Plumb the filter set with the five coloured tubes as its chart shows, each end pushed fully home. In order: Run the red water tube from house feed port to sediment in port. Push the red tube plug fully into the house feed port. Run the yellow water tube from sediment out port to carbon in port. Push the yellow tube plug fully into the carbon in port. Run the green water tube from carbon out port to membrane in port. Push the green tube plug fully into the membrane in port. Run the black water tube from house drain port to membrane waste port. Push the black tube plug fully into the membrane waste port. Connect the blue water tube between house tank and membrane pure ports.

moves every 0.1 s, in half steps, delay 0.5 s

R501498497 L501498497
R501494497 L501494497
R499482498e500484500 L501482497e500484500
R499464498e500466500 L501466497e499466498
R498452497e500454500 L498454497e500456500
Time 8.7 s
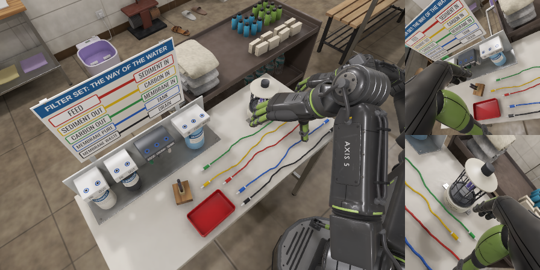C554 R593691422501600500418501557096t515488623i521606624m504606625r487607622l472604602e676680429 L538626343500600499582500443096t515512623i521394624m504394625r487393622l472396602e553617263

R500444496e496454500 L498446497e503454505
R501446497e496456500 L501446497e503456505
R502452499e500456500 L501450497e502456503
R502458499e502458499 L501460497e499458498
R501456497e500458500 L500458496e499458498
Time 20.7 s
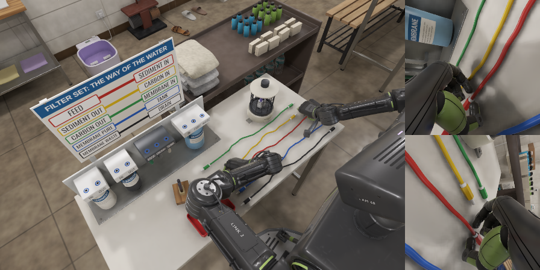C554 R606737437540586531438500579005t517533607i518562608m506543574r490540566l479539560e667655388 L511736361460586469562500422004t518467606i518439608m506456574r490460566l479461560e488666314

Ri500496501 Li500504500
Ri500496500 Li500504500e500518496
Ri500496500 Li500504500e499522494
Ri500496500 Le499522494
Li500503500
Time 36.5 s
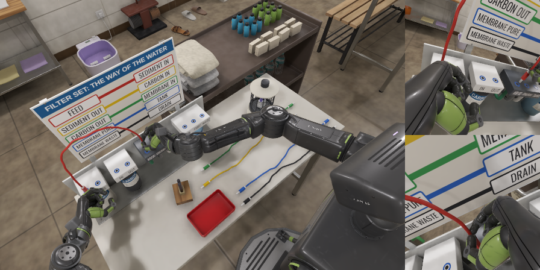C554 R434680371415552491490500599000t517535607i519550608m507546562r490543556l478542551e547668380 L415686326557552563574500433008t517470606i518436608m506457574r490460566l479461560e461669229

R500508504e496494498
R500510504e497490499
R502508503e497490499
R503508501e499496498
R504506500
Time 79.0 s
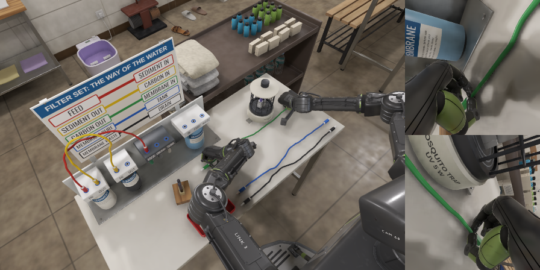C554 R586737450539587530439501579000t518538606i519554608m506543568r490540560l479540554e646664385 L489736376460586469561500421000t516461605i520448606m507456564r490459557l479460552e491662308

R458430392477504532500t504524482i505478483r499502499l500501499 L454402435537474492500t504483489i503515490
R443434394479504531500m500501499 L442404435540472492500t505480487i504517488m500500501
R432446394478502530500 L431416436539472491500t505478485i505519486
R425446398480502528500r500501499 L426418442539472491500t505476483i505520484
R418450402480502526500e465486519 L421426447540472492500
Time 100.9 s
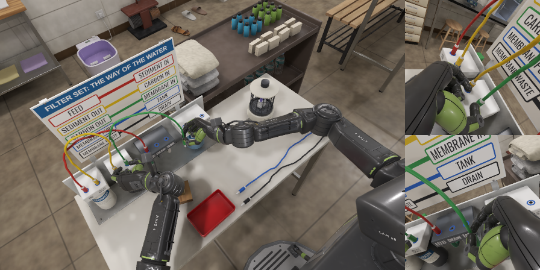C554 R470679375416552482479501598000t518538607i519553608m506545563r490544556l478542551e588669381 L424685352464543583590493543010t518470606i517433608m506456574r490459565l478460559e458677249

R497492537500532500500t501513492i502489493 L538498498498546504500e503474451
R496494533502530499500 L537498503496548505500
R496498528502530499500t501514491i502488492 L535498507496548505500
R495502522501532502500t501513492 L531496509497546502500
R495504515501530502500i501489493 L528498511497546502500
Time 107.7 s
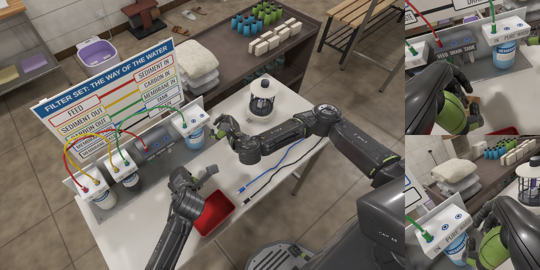C554 R502688388430564531533491594008t517530606i518564608m507544575r490540566l479539560e597668384 L483693341525593528568504427008t518470606i518436608m506456574r490460566l479461560e455659241

R630522522503482463500e639484482 L559526497481502519500
R629524525503482463500e639484468 L557528498482502520500
R628526526502482464500e635482454 L555528498482504520500
R624526528502482464500 L552530497481504519500
R622528529503480463500 L549528496482502520500e548488583
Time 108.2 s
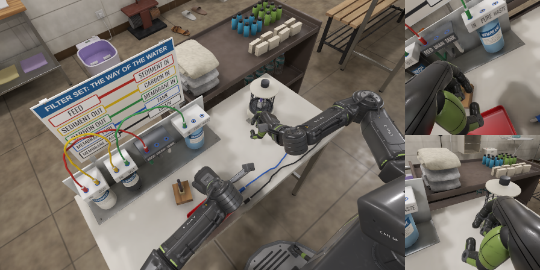C554 R538693391451584522510480597008t517530606i518564608m507544575r490540566l479539560e631663388 L498700339508599512566504425008t518470606i518436608m506456574r490460566l479461560e458657262

R622532532503480463500 L545528497482502520500e556470581
R621534535504480460500 L543530498482502520500e557468575
R617536535504478460500 L537532499482502520500e564472571
R613542532505478457500 L534534498482502520500e561480563
R606544532505478455500 L529534499482502520500e563494558
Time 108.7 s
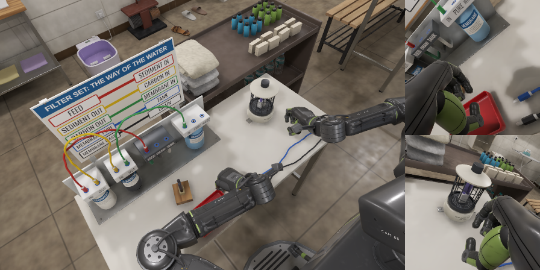C554 R573700399478596519486478597008t517530606i518564608m507544575r490540566l479539560e667660375 L512708338490599495563503422008t518470606i518436608m506456574r490460566l479461560e468656285

R593546530505476455500 L526534501483504518500
R577546526504476456500 L521534499484504516500
R561550520503478458500 L515534498488502514500e535536528
R540548513504484467500 L509528499493500509500e522542517
R526544508502490480500e495500508 L505524497497500502500e509536507
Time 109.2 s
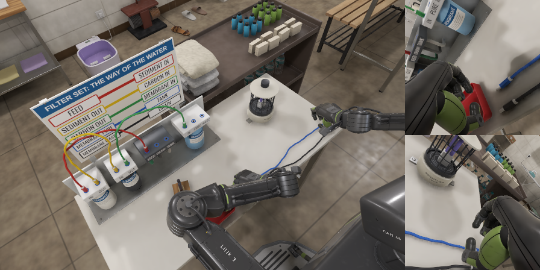C554 R606712408510597521460485591008t517530606i518564608m507544575r490540566l479539560e686657356 L522717338470593479561502421008t518470606i518436608m506456574r490460566l479461560e484650303

R509524504502496492500e496498505 L501512497e504518500
R502508499
hold
hold
hold
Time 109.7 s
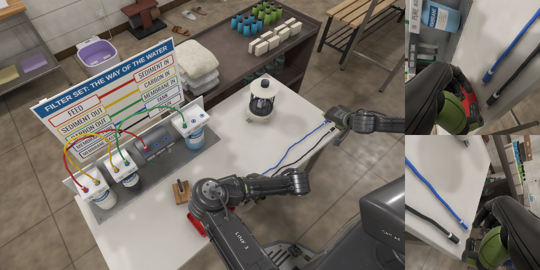C554 R624725415539588528441500581008t517530606i518564608m507544575r490540566l479539560e687657354 L526725338459586469560500420008t518470606i518436608m506456574r490460566l479461560e492658309

hold
R496496498
R495496496 L496500498
R495496496
L498500497
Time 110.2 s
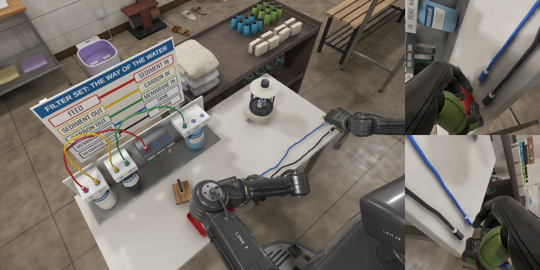C554 R625727415540587529440501580008t517530606i518564608m507544575r490540566l479539560e687657354 L526726338459586469560499420008t518470606i518436608m506456574r490460566l479461560e492659309

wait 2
R496516498500498500500 L505516501500498500500e507526503
R492534495 L510532505e508552502
R494540494502498499500 L510538505502496499500e509560499
R496534498502498499500 L505534504e507554496
R498528497 L502530499e504540495
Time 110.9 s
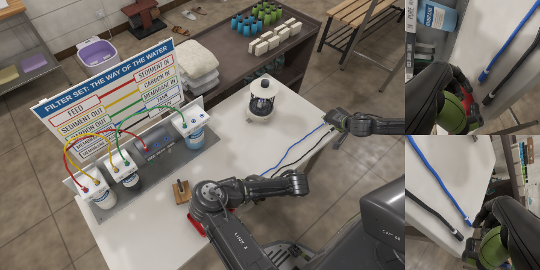C554 R624727415540587529440501580008t517530606i518564608m507544575r490540566l479539560e687657355 L525727337459586469560499420008t518470606i518436608m506456574r490460566l479461560e491659309

R498518497 L501520497e505528497
R501508497 L499510498e503516498
R501504497
Ri500500501
hold
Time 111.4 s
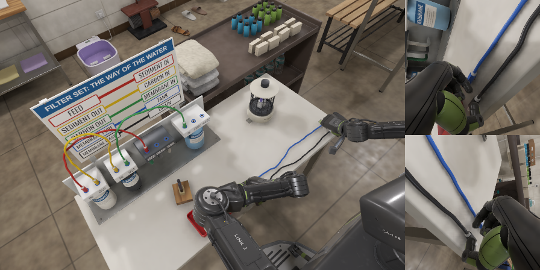C554 R623736415540587530439501579008t517530606i518564608m507544575r490540566l479539560e684659358 L527735339460586468561499421008t518470606i518436608m506456574r490460566l479461560e493672308

Rt501504500i501496501 Lt500496501i500504501
L498504497
R503502498t500504500i500496500 L498502497
Ri500496501 Lt501498500i501504501
Ri500496501 Li501504501
Rt500501501i500496501 Lt500498500i500505501
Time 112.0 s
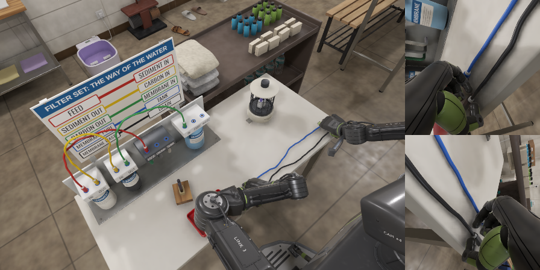C554 R623737415539587531439500579007t517531606i518563607m507544575r490540566l479539560e684659359 L527736339460586469562500421007t517469606i518437607m506456574r490460566l479461560e493674308

Rt500497501i500496501 Lt500503500i500505500
Ri500496501 Li500505500
Ri500496500
Ri501496500 Li500504500
Ri501496500 Li500504500
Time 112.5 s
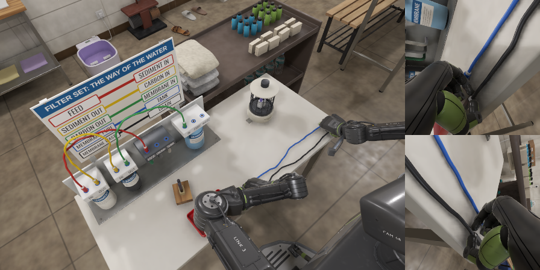C554 R623737415539587531439500579000t517535606i519557607m507544575r490540566l479539560e684659359 L527736339460586469562500421000t518465606i519443608m506456574r490460566l479461560e492674308

Ri500496500
R502504496t500499500i500496500 Li500504500
Rt500501500i500498500
Rt501510496i501493496m500500498r500500498l500500499 Lt501495498i501504498m500500499
Rt502519489i503486489m500500497r500500497l500500497 Lt502485493i503511492m500500497r500500498l500500498
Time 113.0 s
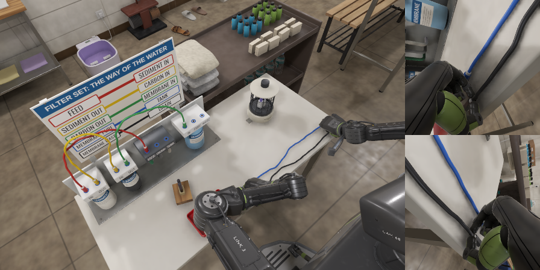C554 R623737415539587531439500579000t517533607i520552607m507544575r490540566l479539560e684659359 L527736339460586469562500421001t517468606i519448607m506456574r490460566l479461560e492674308

Rt504525484i504480483m500500497l501500497 Lt503477486i505518485r500500497l501500497
Ri502480484m500500497r500500497 Lt503476485i505520484m500500497r500500497
Rm500500497r500500497l501501498 Lm500500497r500500497l501499497
Rm500500497l500500498 Lt503476484m500500497r500500497
Rt504524484m500500497r500500497l500500498 Li505521483m500500497r500500497l500500498
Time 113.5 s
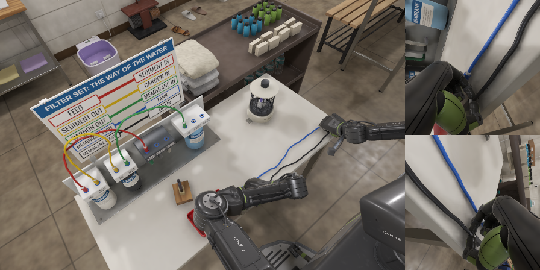C554 R623736415539587531439500579000t518534606i522550607m507544573r490540565l479539559e684659359 L527736339460586469562500421000t518466606i520450607m506456573r490460566l479461559e493674308

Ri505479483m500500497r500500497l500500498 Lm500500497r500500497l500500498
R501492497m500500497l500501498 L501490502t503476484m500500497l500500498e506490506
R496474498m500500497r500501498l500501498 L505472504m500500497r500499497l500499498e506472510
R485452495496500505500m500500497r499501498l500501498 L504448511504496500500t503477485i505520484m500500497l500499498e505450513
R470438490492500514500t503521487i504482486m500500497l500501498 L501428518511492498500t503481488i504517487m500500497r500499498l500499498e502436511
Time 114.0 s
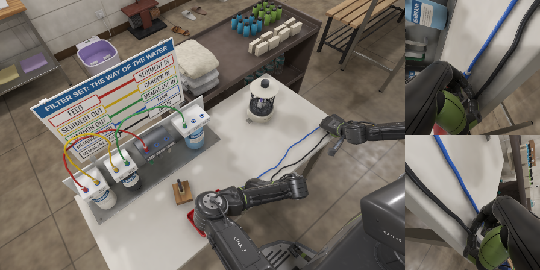C554 R623737414539587530439500579000t518535606i520550607m507544568r491540561l479540555e684659359 L527736339460586469561500421000t517465606i519450607m507456568r490460561l479460555e493674308

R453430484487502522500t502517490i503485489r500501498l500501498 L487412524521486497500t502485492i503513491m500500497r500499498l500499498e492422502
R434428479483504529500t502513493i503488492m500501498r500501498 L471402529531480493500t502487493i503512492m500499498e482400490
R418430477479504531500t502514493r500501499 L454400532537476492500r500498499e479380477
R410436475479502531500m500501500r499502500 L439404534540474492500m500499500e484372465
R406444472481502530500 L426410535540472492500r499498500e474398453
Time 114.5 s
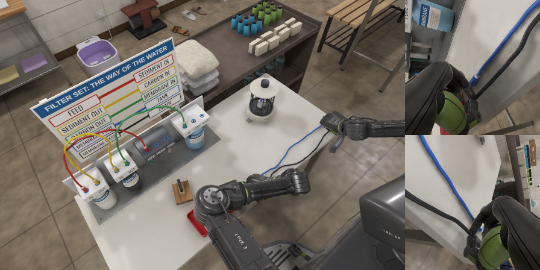C554 R620729414536589527439500579000t517535607i519550607m507544563r490541557l478541552e686658356 L528727342461588471564502423000t517465607i519450608m507456564r490459557l478459552e493665310

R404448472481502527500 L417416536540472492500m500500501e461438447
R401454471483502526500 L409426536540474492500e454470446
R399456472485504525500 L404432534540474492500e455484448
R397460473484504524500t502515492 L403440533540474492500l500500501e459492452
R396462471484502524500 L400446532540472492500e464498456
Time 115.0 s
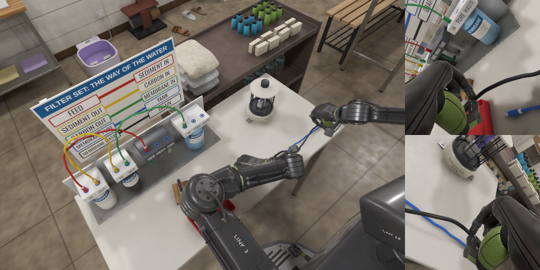C554 R598712407510599510442498581000t517535607i519550608m507545562r490543556l478542550e681658362 L515702352471596494579520443000t517466607i519450608m507455562r490457555l478458550e487635302

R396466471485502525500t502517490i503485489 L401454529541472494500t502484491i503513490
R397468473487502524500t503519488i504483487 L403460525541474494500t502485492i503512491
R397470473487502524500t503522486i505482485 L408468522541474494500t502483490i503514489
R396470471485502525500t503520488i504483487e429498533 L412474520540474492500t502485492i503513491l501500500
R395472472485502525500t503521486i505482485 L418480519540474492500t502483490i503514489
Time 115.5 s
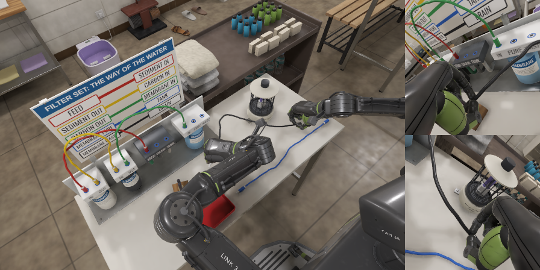C554 R570701400488599494444498583000t517535607i519550608m507545562r489543556l478542550e666658375 L490685363477595523592529474000t517466607i519450608m507455562r489456556l478458551e475631288

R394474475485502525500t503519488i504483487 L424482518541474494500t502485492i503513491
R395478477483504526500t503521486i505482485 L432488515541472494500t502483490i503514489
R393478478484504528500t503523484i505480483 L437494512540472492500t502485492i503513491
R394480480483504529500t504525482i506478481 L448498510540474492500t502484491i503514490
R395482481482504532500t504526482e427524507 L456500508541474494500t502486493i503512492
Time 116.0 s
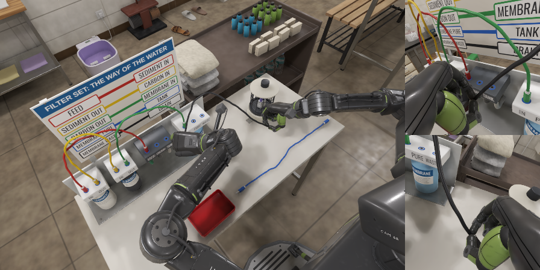C554 R541694392466592481447497585000t517535607i519550608m507545562r489543556l478542550e648658385 L465677371474583550596526508000t517465607i519450608m507455562r489456556l478458551e469636281

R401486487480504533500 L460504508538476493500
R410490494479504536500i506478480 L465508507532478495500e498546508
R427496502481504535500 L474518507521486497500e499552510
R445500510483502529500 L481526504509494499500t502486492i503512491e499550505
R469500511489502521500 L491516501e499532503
